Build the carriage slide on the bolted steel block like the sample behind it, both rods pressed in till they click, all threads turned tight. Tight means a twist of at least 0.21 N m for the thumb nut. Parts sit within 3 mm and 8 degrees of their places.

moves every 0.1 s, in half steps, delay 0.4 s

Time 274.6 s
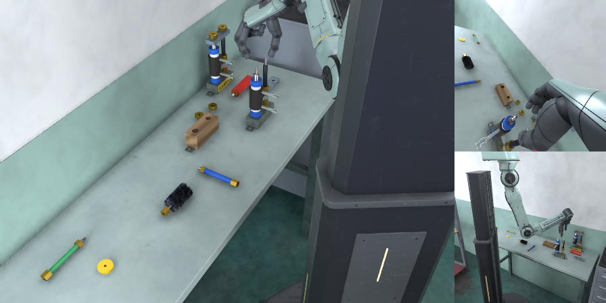C542 R515677555500600500400500508050t519522649i531591650m508591650r487549580e561650480

R519572576502522499500
R520576572504522499500
R518580566504522499500
R515580561504522500500
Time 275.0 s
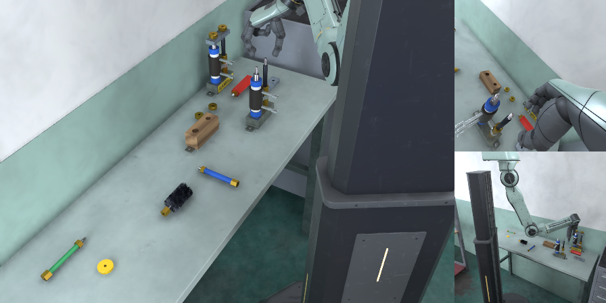C542 R520688575500600499403500526051t519521649i531591650m508591650r487549580e562647489

R514578552504522500500
R512576541502520499500
R508564527502514499500
R506546515504510499500
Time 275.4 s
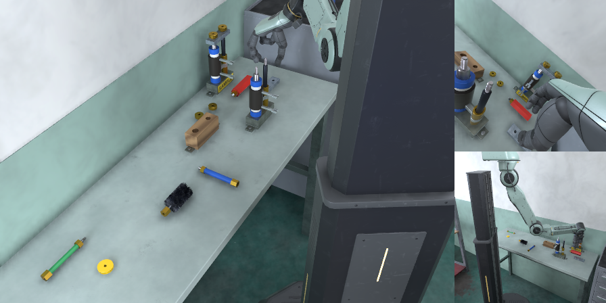C542 R524705591500600499409501541051t519521649i531591650m508591650r487549580e562643498

R502526506
hold
hold
hold
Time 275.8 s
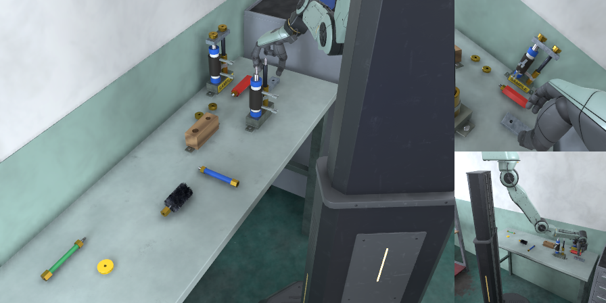C542 R527721600500600499415500553051t519521649i531591650m508591650r487549580e562638507

hold
R498524501
R496546501t500503500i500498500m500499500
R498548501t500506500i500495500m500495500
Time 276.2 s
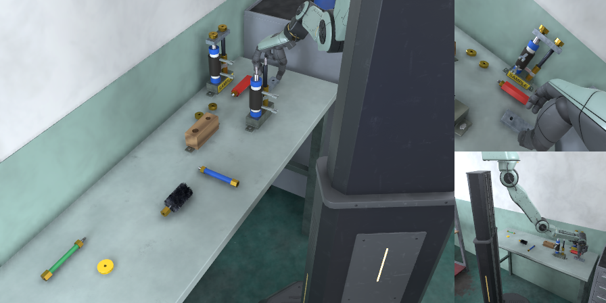C542 R527724601500600500417500555051t519521649i531591650m508591650r487549580e562638508

R500536500
R500520500t500504500i500495500m500495500
R500506500t500501500i500499500m501500500
Rt500505499i500497499m500498499r500500499
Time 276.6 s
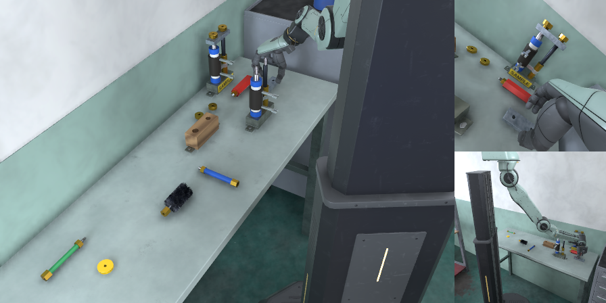C542 R527729601500600500417500555050t519522649i531591650m508591650r487549580e561635511

Rt500501500i500499500m500498500r500499500
Rt500503500i500498500r500500499
R500502500t500498501r500500501
Ri500496500m500496500
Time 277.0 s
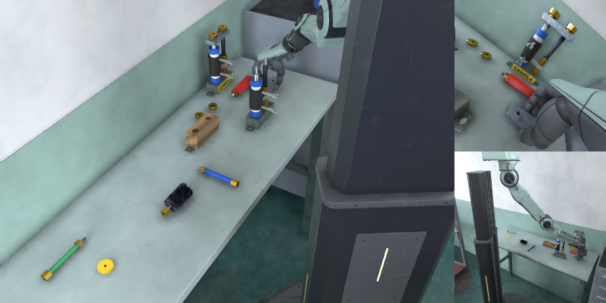C542 R527734601500600500417500555039t520527649i531585650m508586650r487549580e561632515

Rt500498500i500496500m500496500
Ri500496500m500496500
Ri500496500m500496500
Ri500496500m500496500
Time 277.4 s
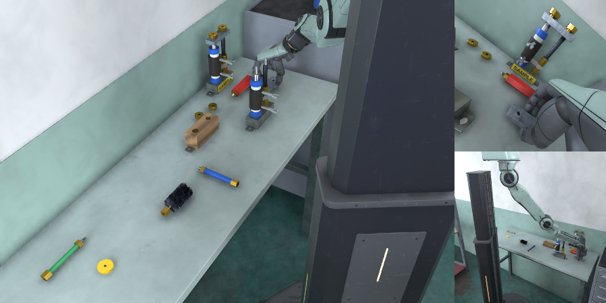C542 R527734601500600500417500555035t520529649i531583650m508584650r487548579e561632515

Ri500501500m500495500
Rt501509499i499498499m500498499r500500498
Rt501518496i499493498m500495497r500500496
Rt502526493i499488497m499491496
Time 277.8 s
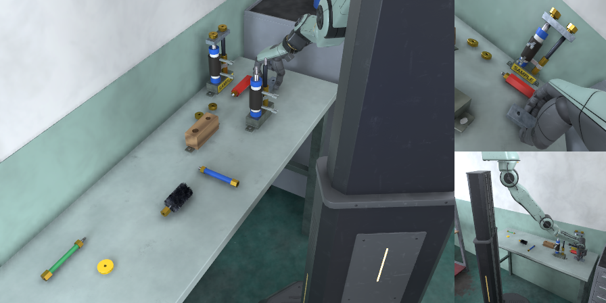C542 R527734601500600500417500555033t519527649i531579650m508579650r487548580e561632515

R500500500i499489497m499489496r500500496
Rt502524493i498488496m499488495r500500497
Rr500500497
Rr500500497
